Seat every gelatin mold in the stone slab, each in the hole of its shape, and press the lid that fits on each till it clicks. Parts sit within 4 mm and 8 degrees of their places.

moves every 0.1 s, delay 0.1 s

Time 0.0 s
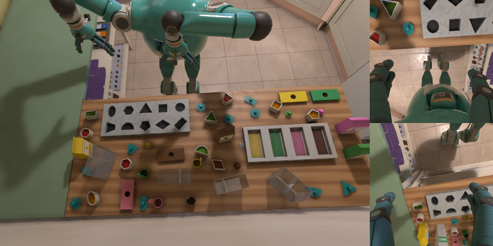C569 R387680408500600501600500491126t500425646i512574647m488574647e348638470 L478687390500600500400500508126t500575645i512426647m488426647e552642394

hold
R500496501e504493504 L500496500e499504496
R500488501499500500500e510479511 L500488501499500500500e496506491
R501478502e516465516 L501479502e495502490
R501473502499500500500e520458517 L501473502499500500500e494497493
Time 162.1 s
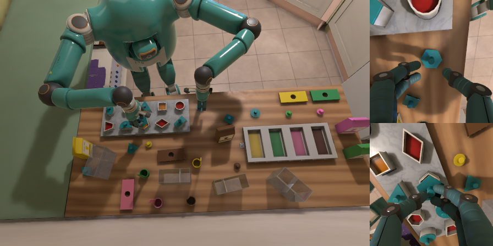C569 R431722341501600500467500406005t500486645i512511647m488505645e357671350 L504731366500600500509500600037t500528645i512474647m488474646e556673421

hold
R499506502498500500500 L500505500t500496500i500505500m500504500e500498500
R499511504497500500500 L500510501
R499514503497500500500 L500514501t500496500i500505500m500504500
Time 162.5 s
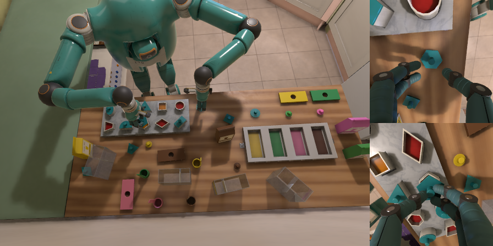C569 R431723341501600499467499406005t500486645i512511647m488505645e357672350 L504732366500600500510500600036t500527645i512474647m488474646e556673421

R499514502 L499516500t500496500i500506500m500504500
R500513501 L500515500t500496500i500505500m500504500
R500511500 L500512500t500496500i500505500m500504500
R500508500 L500508500t500496500i500506499m500504500
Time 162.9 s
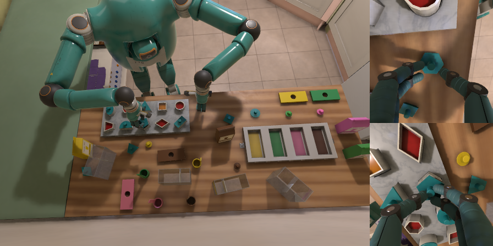C569 R431729342501600496467497406005t500486645i512511647m488505645e356675350 L504738366500600500509500600025t500522645i512481647m488479646e556676421

R500507500 L500505500t500496500i500506499m500504500
R500508500 Lt500496500i500505500m500504500
R500509500 Lt500496500i500504500m500504500
R500511500 Lt500496500i500504500m500504500
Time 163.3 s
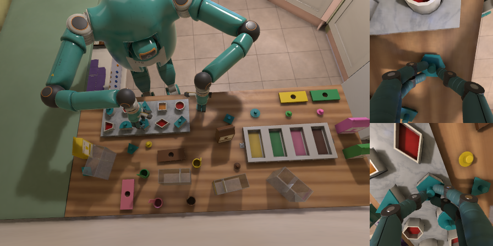C569 R431732342501600496467497406005t500486645i512511646m488505645e356676351 L504740366500600500509500600015t500517645i512487646m488484646e555677421

R500513500 L500501500t500496500i500505500m500504500
R499512499500500501500t500504499i500494499 Lt500501500i500500499m500504500
Li500500499m500504500
Lm500504500
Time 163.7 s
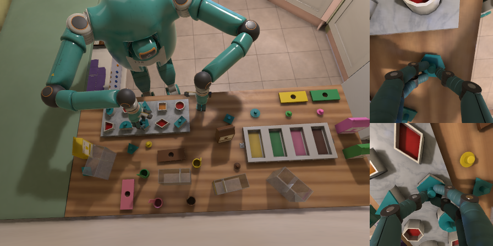C569 R431732343502600496467497405004t500487644i512511646m488505645e356677351 L503740367500600500509500600010t500515646i512488647m488488646e555677421

Lm500504500
Li500499500m500505500
Lm500505500
L500499497t500496499i500502500m500501499
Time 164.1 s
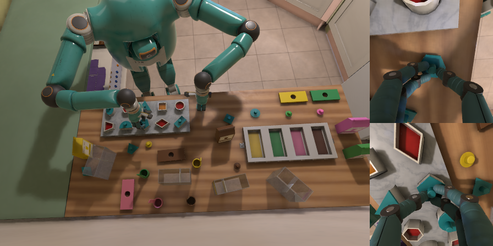C569 R431732343501600496468497405004t500487644i512511646m488505645e356677351 L503741367500600500509500600009t500517645i512488646m488493646e555677421

L500498496t500494498i500504499m500502498
Lt500494498i500505499
hold
hold
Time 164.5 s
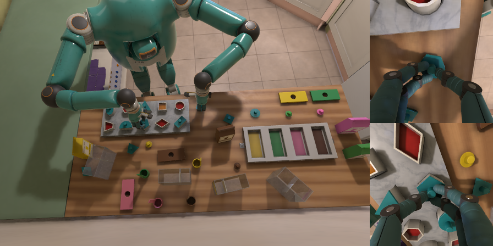C569 R431732343501600496468497405004t500487644i512511646m488505645e356677351 L503740366500600500510500600005t500514645i512488646m488496645e555677421

R499506499t500502500i500497499 Lt500497499i500505498
R499501499t500501500i500499500
R499499499t500499500i500501500m500502500 L501494499
R499498500t500497500i500503500m500503500 L500488500
